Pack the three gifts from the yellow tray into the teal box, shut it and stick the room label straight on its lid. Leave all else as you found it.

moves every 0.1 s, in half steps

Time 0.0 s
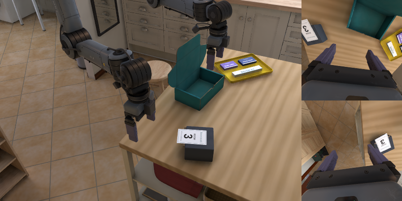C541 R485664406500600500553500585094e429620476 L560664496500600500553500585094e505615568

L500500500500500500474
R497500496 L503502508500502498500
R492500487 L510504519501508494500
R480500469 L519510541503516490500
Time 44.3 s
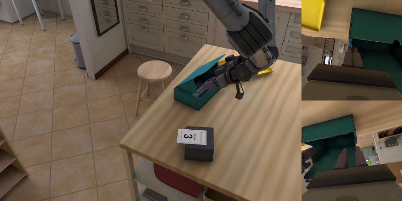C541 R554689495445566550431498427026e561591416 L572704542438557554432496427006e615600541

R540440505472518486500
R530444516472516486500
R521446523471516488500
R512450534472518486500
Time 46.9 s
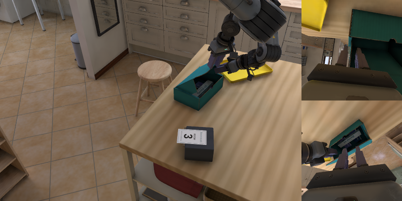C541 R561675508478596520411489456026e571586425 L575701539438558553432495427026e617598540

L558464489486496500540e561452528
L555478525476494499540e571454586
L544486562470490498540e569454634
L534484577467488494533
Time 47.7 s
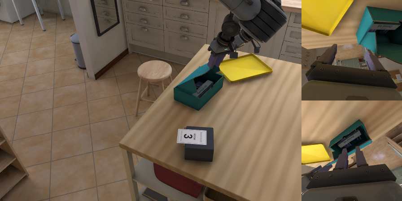C541 R561675508478596520411489456026e571586425 L584692558441578521439474425088e634578590

L402500509478490483500
L400504493478490481500
L401510483478490481500
L402516475479490479500e461534521
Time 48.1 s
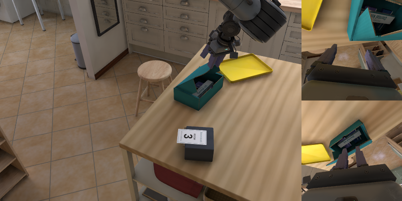C541 R561675508478596520411489456026e571586425 L564692559451587503441469426088e626581603

L407522468481490477500e456546510
L410526462483492478500e445558505
L413532458487494474500e435570491
L419538455490496468500e419580483
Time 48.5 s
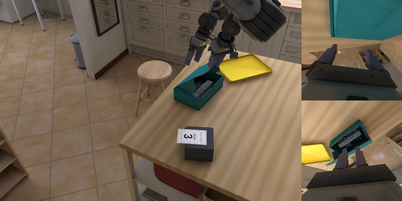C541 R561675508478596520411489456026e571586425 L543697552467594488440469426088e614593603

L435546459494498471500e423576472
L460554470497498477500
L487558476498500484500
L504556484
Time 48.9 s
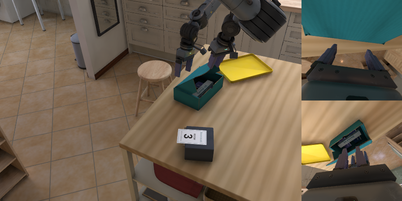C541 R561675508478596520411489456026e571586425 L531709544486598485436479426088e601607596

L514544488
L516528488
L509514491
hold
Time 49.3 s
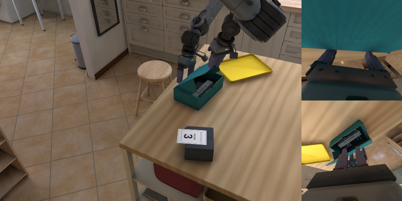C541 R561675508478596520411489456026e571586425 L534716541487598485436480426088e599609593

L502500498
hold
hold
R502506498503500504500
R505512495507500509500
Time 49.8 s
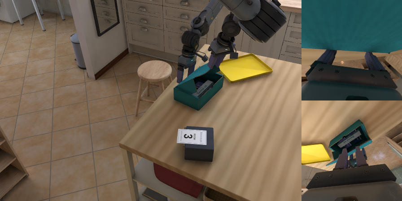C541 R561676508477595520411488456026e571586424 L534716541487598485436480426088e599608593

R507522491512502516500
R508530489517502522500
R505532491521500525500
R503534492523500525500
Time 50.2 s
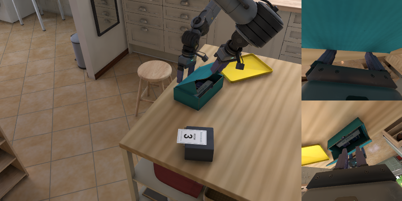C541 R564681506464588531413481455026e568588421 L534716541487598485436480426088e599608593

R501536496523500523500 L502502498500498500500
R498538500521500523500
R494538503519500523500
R489540509517500520500
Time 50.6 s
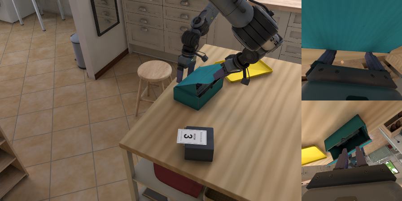C541 R566688503451575544417474451026e566591424 L534716542486598485436479426088e599608593

R482542514514500516500
R480542517511500511500
R475540519503500506500
R478538517498500500500
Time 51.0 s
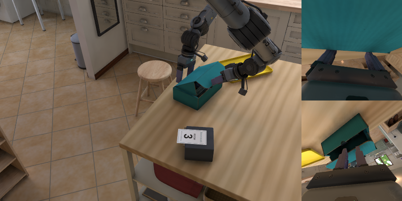C541 R564696506445568548419471450026e566596433 L533716542486598485436480426088e599608593

R480534515491500491500
R480530515486500484500
R478524517481500479500
R478518517479500477500
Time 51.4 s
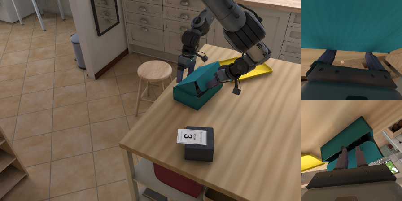C541 R560702509453578541416475452026e563598433 L534716542486598485436479426088e599608593

R480510515484500482500e496502497
R486504512489500489500
R491502507495500493500
R496504503
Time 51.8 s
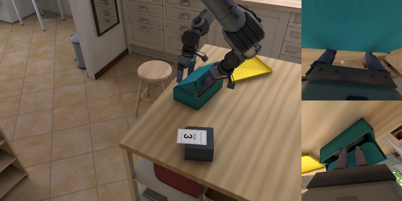C541 R558703511461586534414479454026e563598433 L534716541486598485436479426088e599608593

R500512500497500496500
R502520498493500493500
R504526497491500489500
R509530493490500487500
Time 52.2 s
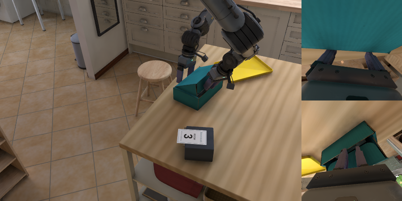C541 R558707510466589530413482455026e562599434 L534716541486598485436479426088e599608593

R509526493489500489500
R507516495491500491500
hold
hold
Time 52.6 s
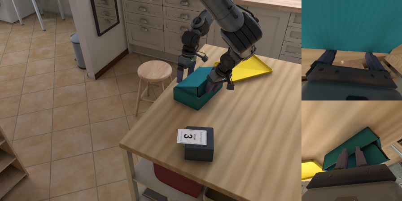C541 R560710509471593525412484456026e562600436 L534717541486598485436480426088e599608593

R498502500
hold
R500502498
R509498491
R521488481 L503496496500498500460
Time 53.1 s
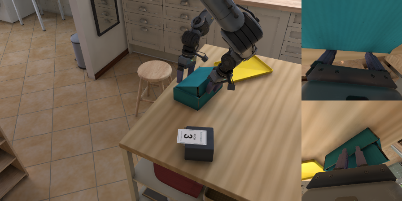C541 R561710507471593525412485456026e562599435 L534717541486598485436480426088e599608593

R530462474 L498482500500498500460
R532440472503502496500 L493466505500498500460
R523448477513504492500 L493446507502492498500
R511470481526506487500 L498432502504484499500
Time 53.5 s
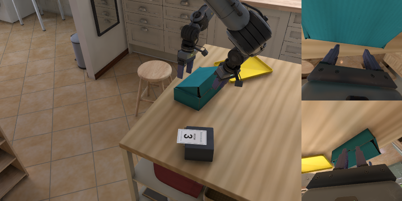C541 R567700503475592529411489457026e563594425 L533709542487598485438480424074e601606596

R503486478531508482500 L511448489506474499460
R502494470529512478500e437492413 L527472477508466497467
R499498462525516477500 L532484470510464497500
R498500457521518475500 L532484472510464499500
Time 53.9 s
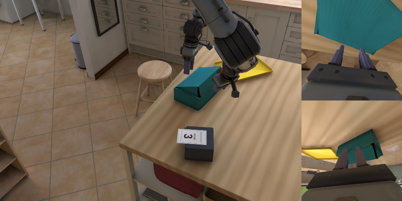C541 R567698496492587549407511464026e551592406 L538701538492599489457486411048e600605600

R498500453518520472500 L534484472510462499500
R496498451514522472500 L534484472508462497500
R497498449510522471500 L532484470508464497500
R497498449508524471500 L532484472510464499500
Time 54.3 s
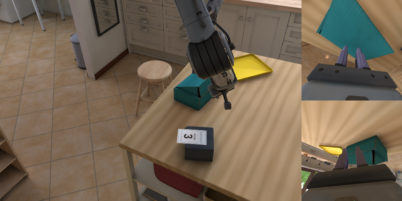C541 R567698486518580557408534481026e532591394 L545697532495600494484493402027e594606604

R497498449506524472500 L532484472510462499500
R495498447502524472500 L534486472510464497500
R497496447500526470500 L534496472508466497500
R495496447500526470500e442502496 L527512475506472497500
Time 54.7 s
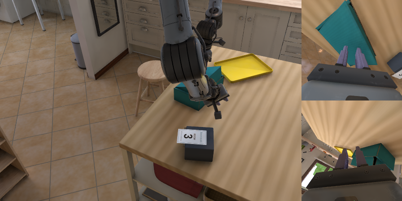C541 R566697473548571552417556500026e515591390 L553695525497600501514501401026e580609605

R495496447498524471500e449506501 L520536485504484499500
R497494445496524471500e451510508 L513556490
R495494449494522471500 L509558495
R495494449492522471500 L504548499
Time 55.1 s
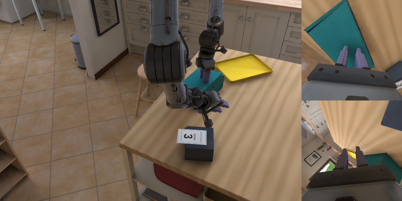C541 R565695461570560540432572511026e505592391 L556706523497600502518502402026e579612600

R494492453488520470500 L502536500
R492492455484520472500 L502524502
R493492459482518471500 L500502502
R493492461479516473500 L500478502
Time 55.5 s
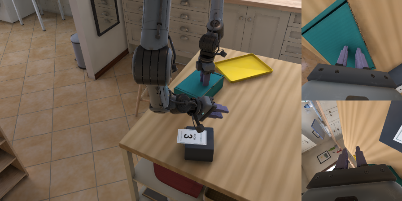C541 R563694451586547522450586509026e497597396 L556709523497600502518502402026e580613598

R495492465477514475500 L500446500
R494492469477512477500 L500424500
R495494479482508482500 L493422507
R496496487487506488500 L484432512500500498500
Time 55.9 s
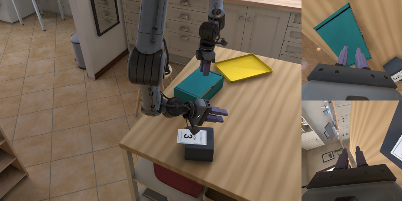C541 R562692445593535510465593498026e493603404 L555693524498600502518502402026e577611604

R497498494 L480454515
L480476515502500500500
L487492508
hold
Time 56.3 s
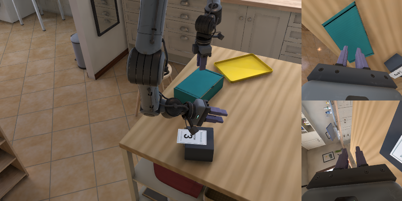C541 R561692444594534508466594497026e492603405 L551689526498600503518503402026e577609607

L500500500
hold
B499500499
B492496491
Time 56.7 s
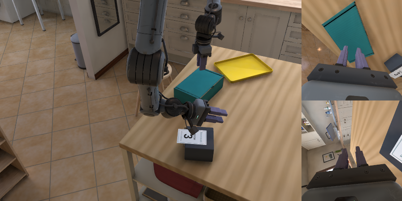C541 R561692444594534508466594497026e492603405 L551689526498600503518503402026e577609607

B480489476
R494500501500500500500 B466481460
R492500501 B456477448
B452475443
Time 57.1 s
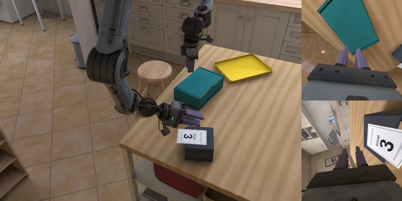C541 R534692441594534496466594502026e466603409 L535689523498600503505503400026e571609601

B453476445
B460479453
B471484465
R506500499 B485492482
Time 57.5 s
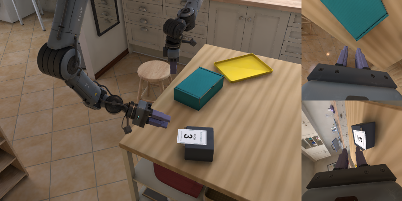C541 R507692441593534484466594506026e431603420 L518689522498600503493503400026e564609594

hold
hold
hold
hold
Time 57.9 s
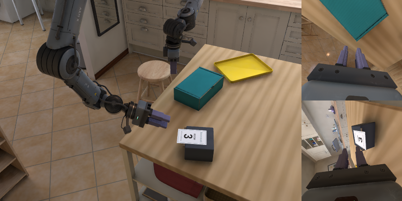C541 R507692441593534483466594506026e430604421 L518689522499600503492503400026e563609594

hold
hold
R502512500
R504526499
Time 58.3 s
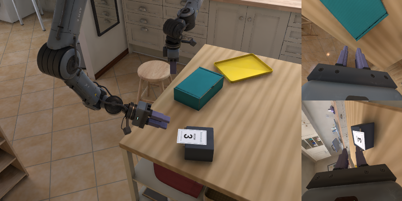C541 R507694441593534483466594506026e430604421 L518689522499600503492503400026e563609594

R508550499
R510568497
R520566499
R529552496
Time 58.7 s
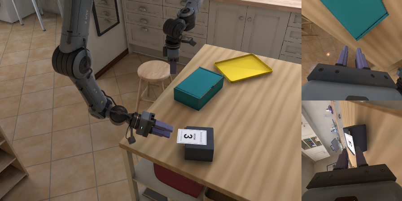C541 R510707440593534484467594506026e435612432 L518689522499600503492503400026e563609594

R537530493
R543512492
R538502491
R525500495500498500500
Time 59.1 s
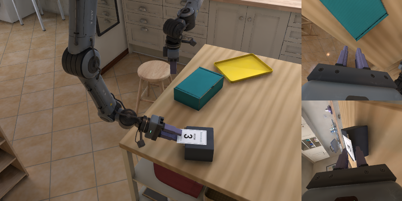C541 R519709439593534484467594506026e441615436 L518689522499600503492503400026e563609594

R510500499
R504500499
hold
R500500500500500500474
hold
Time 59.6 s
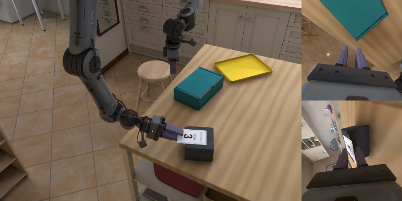C541 R520709438593534484467594506026e442615435 L518689522499600503492503400026e563609594

hold
hold
hold
hold
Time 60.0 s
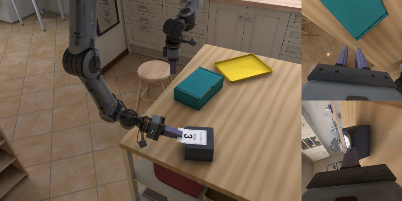C541 R520708438593532484468595506001e442615435 L518688522498600503492503400026e563609594

hold
hold
hold
R486506502 L502494500502504498500
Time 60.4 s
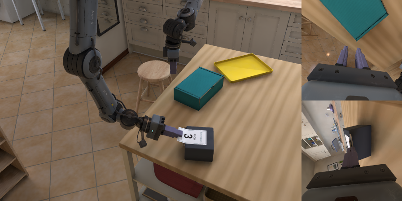C541 R520708438594531484469595505000e442615436 L518689522499600503492503400026e563609594

R471500504 L506490499502510498500
R461482507 L509486495503520496500
R461458505e469468445 L517484492504528497500
R484428500e471454428 L530486486504530497500
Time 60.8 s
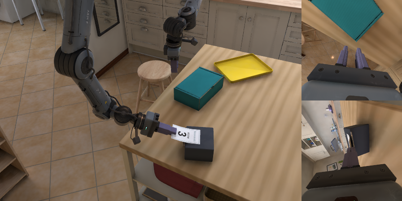C541 R514704440593534484467594506000e437611429 L521686521501600505478505403026e559610595

R492408501e468444421 L532490486504532499500
R492410503499492504500 L532494484502534498500
R497424506497482506500 L530498484502534500500
R510446515497472506500 L533500482502534500500
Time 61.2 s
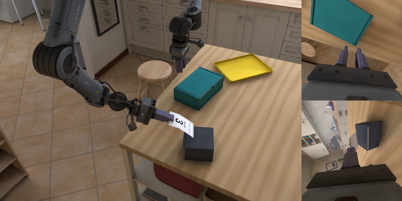C541 R512687440592536487464593504000e430598412 L527684518504600507457508410026e552611595

R522466529497466506500 L532502484502534500500
R529480538499464506500 L532504484500534502500
R533488543501464504500 L531504482499532504500
R532492545501462504500 L527504479497532504500
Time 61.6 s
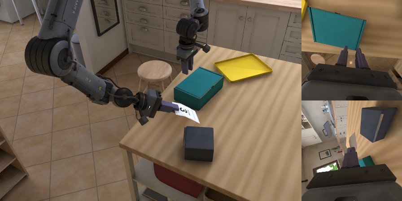C541 R518680448591541513460591492000e433590403 L535685514503600506433507426026e546613593

R533494543501462504500 L523504481497530506500
R535496543502464502500 L518502484497522504500
R533498543502464502500e534492484 L505502491497512504500
R530500544504462503500 L503500494498506502500
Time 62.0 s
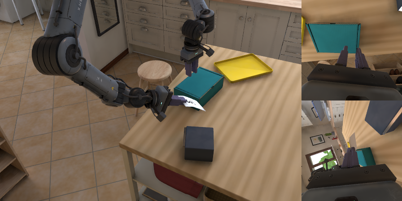C541 R525679457583542537462591482000e440587398 L538686511501600504422503438026e544614591

R531500542504462503500
R533500541502464502500
R531500542504464503500
R529502542504464501500
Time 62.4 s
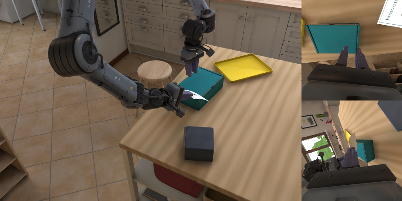C541 R531679465571542557466591475000e452586396 L538685510501600503421503439026e544614590

R529502540504462501500
R529502540502462500500
R529502538502464498500
R527504538504464497500
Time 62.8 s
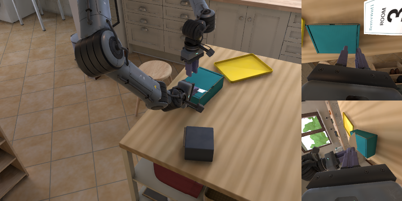C541 R537679474552541575474591468000e468587396 L538685510501600503421503439026e544614590

R527504538504464497500
R526504536505466495500
R522506531505468495500
R510506519503474496500
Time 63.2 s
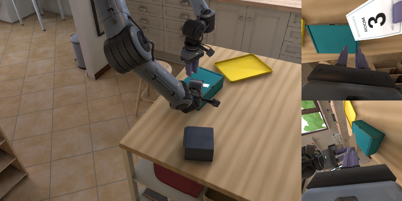C541 R543681483529535589488594467000e484588402 L538685510501600503421503439026e544614590

R501504506501484496500
R496502497
R498502498500498500500
R500500500
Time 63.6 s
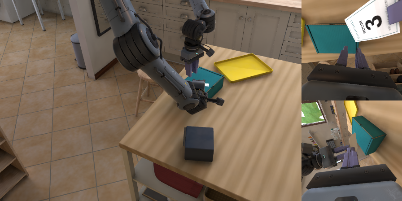C541 R543681484523535591492594466000e488588404 L538685510501600503421503439026e544614591

hold
hold
hold
R500502500
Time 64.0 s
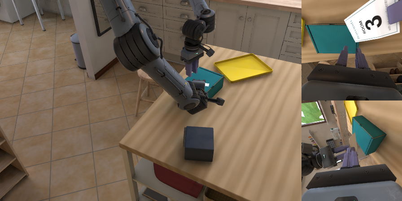C541 R543681484522535591492594466000e488588404 L538685510501600503421503439026e544614591

hold
hold
hold
B501500502
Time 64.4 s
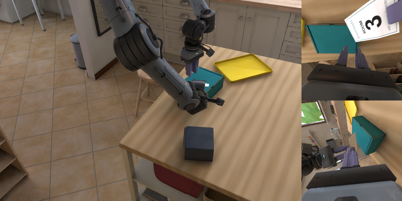C541 R543681484523535591492594466000e488588404 L538685510501600503421503439026e544614591

B501499508
B502498517
B503496526
B503495535
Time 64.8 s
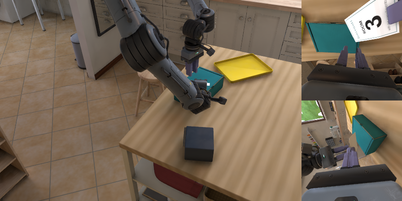C541 R544681485519535592493594466000e493588403 L538685511501600503423503436026e541614592

R500500500 L500500500 B504494543
B505493550
B506492556
B507491563
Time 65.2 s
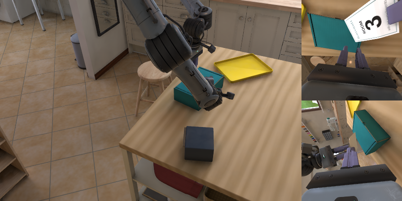C541 R548681490504535594498594465000e510588400 L538685515500600503435502424026e529614595

B508490569
B508489573
B508489576
B508489578
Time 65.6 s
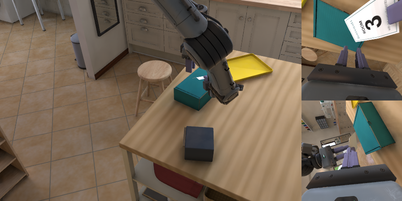C541 R553681497484535592506594466000e535588401 L537685519499600503453502412026e511614595

B509489580
B509489581
B509489581
B509489579
